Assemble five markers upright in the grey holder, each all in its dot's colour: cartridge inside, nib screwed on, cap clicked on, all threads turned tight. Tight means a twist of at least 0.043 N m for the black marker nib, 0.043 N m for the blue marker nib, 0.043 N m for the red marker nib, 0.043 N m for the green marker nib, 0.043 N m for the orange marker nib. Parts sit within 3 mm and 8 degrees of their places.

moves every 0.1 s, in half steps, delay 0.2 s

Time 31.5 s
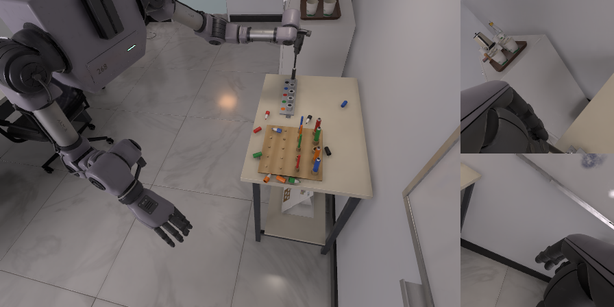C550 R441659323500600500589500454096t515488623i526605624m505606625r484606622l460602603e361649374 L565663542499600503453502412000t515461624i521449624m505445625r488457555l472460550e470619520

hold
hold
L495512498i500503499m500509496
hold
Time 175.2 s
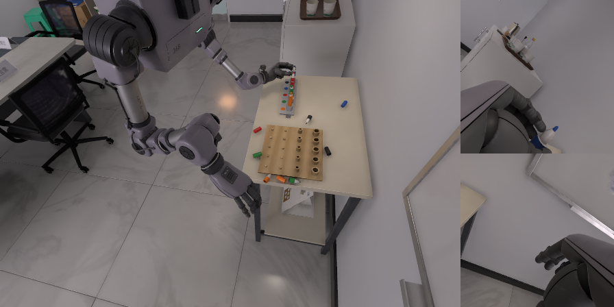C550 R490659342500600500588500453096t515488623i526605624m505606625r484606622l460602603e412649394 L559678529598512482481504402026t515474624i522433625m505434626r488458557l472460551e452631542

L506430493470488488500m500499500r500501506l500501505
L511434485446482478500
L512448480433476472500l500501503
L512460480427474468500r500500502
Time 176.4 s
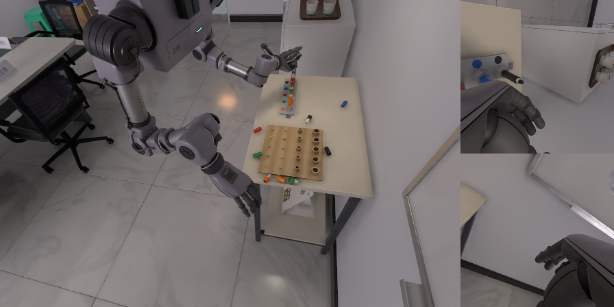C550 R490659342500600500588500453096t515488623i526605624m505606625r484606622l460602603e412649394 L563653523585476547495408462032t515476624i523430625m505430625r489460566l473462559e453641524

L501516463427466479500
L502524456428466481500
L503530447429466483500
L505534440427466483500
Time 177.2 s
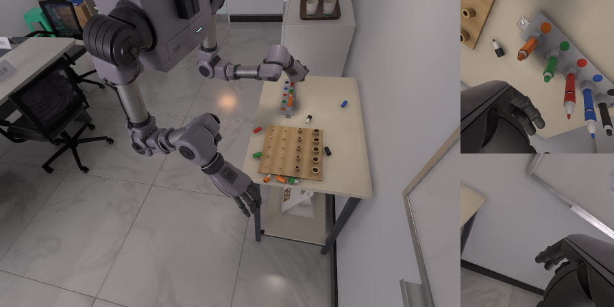C550 R490659342500600500588500453096t515488623i526605624m505606625r484606622l460602603e412649394 L563666503549532581464422552032t515476624i523430625m505430625r489460566l473462559e461648500

L518548420428462487500
L522550418429460489500
L523550422429460489500
L525554426430458491500
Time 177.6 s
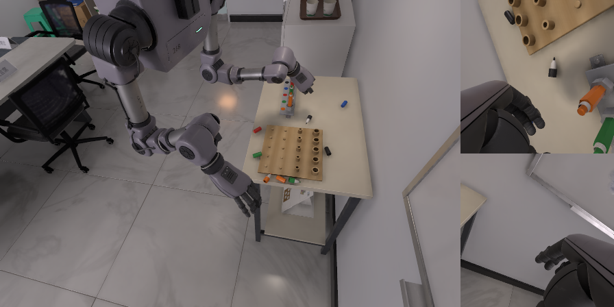C550 R490659342500600500588500453096t515488623i526605624m505606625r484606622l460602603e412649394 L566677486532567567441459569032t515476624i523430625m505430625r489460566l473462559e464649494

L521558434433460494500
L519560445440464495500
L512556465458476497500
L506546483480488497500
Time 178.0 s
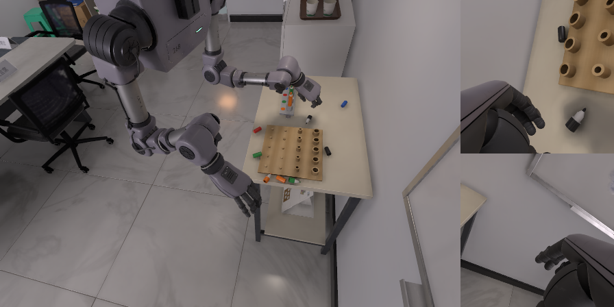C550 R490659342500600500588500453096t515488623i526605624m505606625r484606622l460602603e412649394 L570688472521589540422491562032t515476624i523430625m505430625r489460566l473462559e466649493

L500528496493496498500
hold
L501502502500500500500
hold
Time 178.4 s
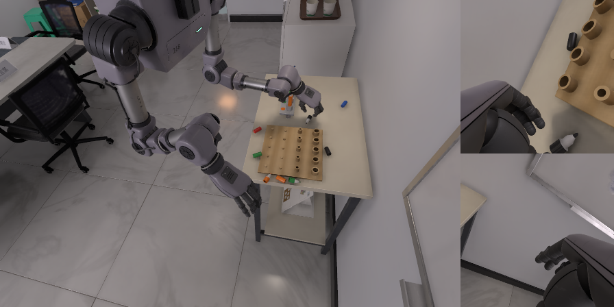C550 R490659342500600500588500453096t515488623i526605624m505606625r484606622l460602603e412649394 L571696467519594528417500555032t515476624i523430625m505430625r489460566l473462559e467649494

L500502500
L503512501
L504526505502500499500
L505534507
L504536505
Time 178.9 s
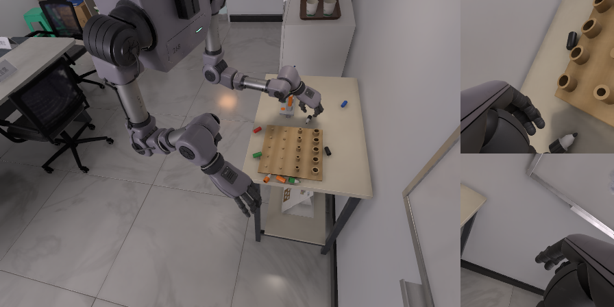C550 R490659342500600500588500453096t515488623i526605624m505606625r484606622l460602603e412649394 L571697468519594529417500555032t515476624i523430625m505430625r489460566l473462559e467650494

L504534505
L504530505
L501518504
hold
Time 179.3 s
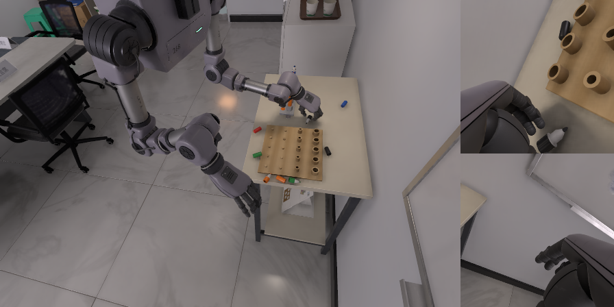C550 R490659342500600500588500453096t515488623i526605624m505606625r484606622l460602603e412649394 L572706469519594529417500555032t515476624i523430625m505430625r489460566l473462559e469650495

hold
Lt500498500i500501500m500502500
Lt500495500i500505500m500505500
hold
Lt500495500i500505500m500505500
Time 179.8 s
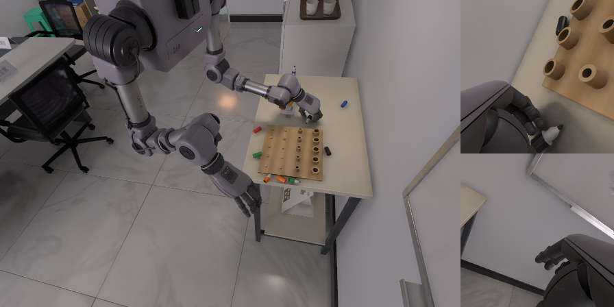C550 R490659342500600500588500453096t515488623i526605624m505606625r484606622l460602603e412649394 L572707469520594529417500555028t515475624i522431625m505432625r489460566l473462559e469650495

Lt500496500i500505500m500505500
Lt500496500i500505500m500505500
Lt500496500i500505500m500505500
Lt500501500i499506500m500501500
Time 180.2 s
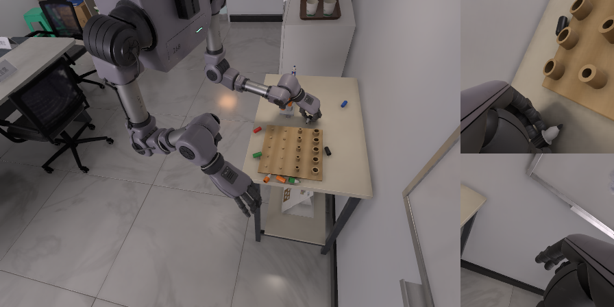C550 R490659342500600500588500453096t515488623i526605624m505606625r484606622l460602603e412649394 L572707469520594529417500555018t515470624i522436625m505437625r489460566l473462559e469650495

Lt500495499i500503499m500502499
Lt501489497i500504498m500504498r500500497l500500498
L500498500t502483495i500505498m500506497
L500478500r500500497l500500497
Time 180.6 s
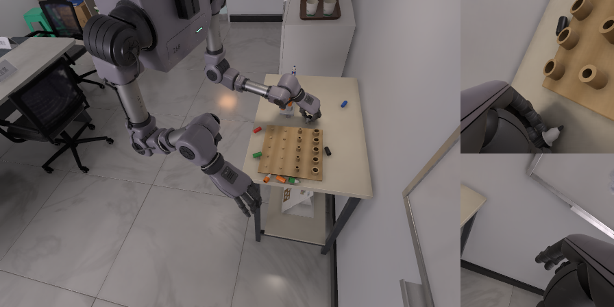C550 R490659342500600500588500453096t515488623i526605624m505606625r484606622l460602603e412649394 L572707469520594529417500555016t515470625i522439625m505439625r489460566l473462559e469650495

L500454504501502497500t501487496r500500497
L496432523510508492500t501490497m500506498r500500497l500500498
L488420546518514485500l500500498
L477412567528526478500r500500497l500500498
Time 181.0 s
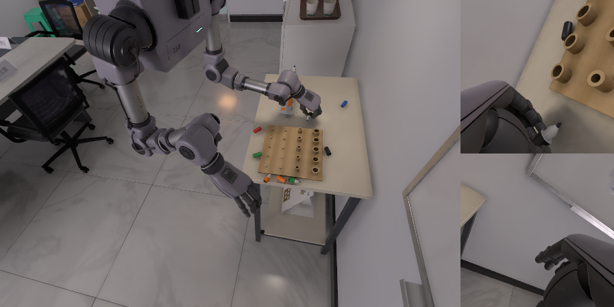C550 R490659342500600500588500453096t515488623i526605624m505606625r484606622l460602603e412649394 L572698471523592531418501557015t515468624i522438626m505439625r489460561l473462556e467649497

L467412580538536477500t501488497i499507498l500499498
L457420581546548480500t501486496m500507497r500499497l500499498
L449434573549558489500l500499498
L446456555549564500500t501485495r500499498l500499498
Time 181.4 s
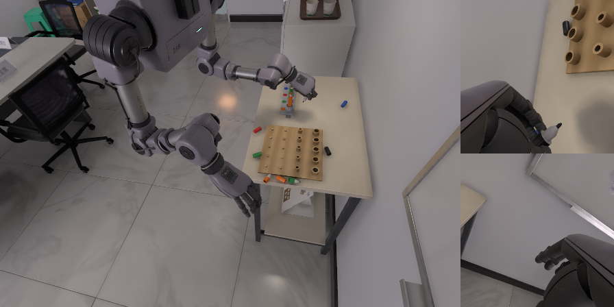C550 R490659342500600500588500453096t515488623i526605624m505606625r484606622l460602603e411649394 L567680487546577544435495576015t515468624i522439626m505439625r489460558l473462553e456645514

L446474543550568506500r500499499
L446492532547570512500r500499499l500499499
L446504527547572516500
L450514526545570517500
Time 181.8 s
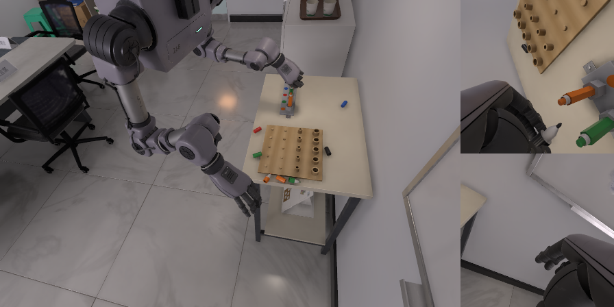C550 R490659342500600500588500453096t515488623i526605624m505606625r484606622l460602603e411649394 L556673496566563541477464591014t515468624i522439626m505439625r488458556l472461551e451634537

L455524528545570517500
L461534539548570518500
L468540551551568516500
L483546567556560510500
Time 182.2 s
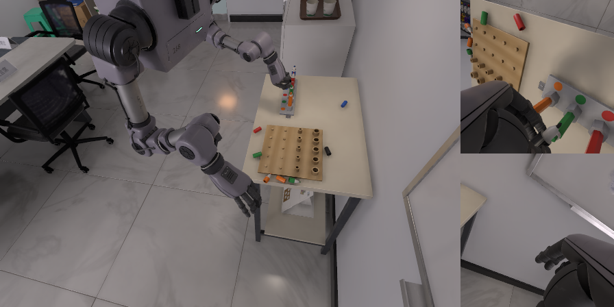C550 R490659342500600500588500453096t515488623i526605624m505606625r484606622l460602603e412649394 L547677502576560525527436572014t515468624i522439626m505439625r488458556l472460551e454623552

L497550581559554507500
L513550598563546503500t501487497r500499499
L524546615569538496500t502486496i499508497
L526538616572528491500
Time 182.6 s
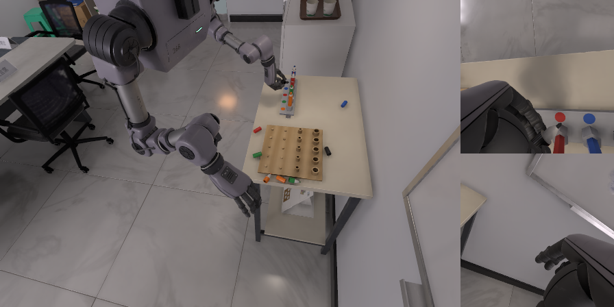C550 R490659342500600500588500453096t515488623i526605624m505606625r484606622l460602603e412649394 L546687518581555518551417523014t515468624i522439626m505439625r488458556l472460551e457620556

L524530611575522488500
L520520595578520485500i499507498
L516510580580522484500
L508498553580528486500
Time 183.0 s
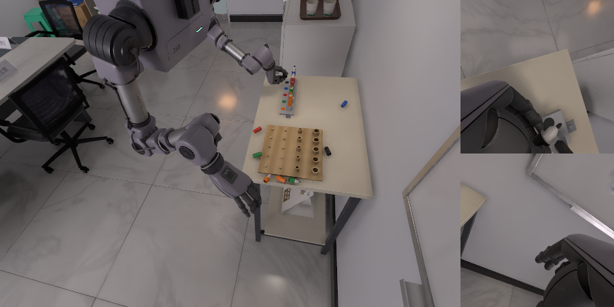C550 R490659342500600500588500453096t515488623i526605624m505606625r484606622l460602603e412649394 L551692540588540525546415475014t515468624i522439625m505439625r488457555l472460551e455623552

L503488531579534488500
L501476514575540490500
L501462508572546491500
L504440511570550492500
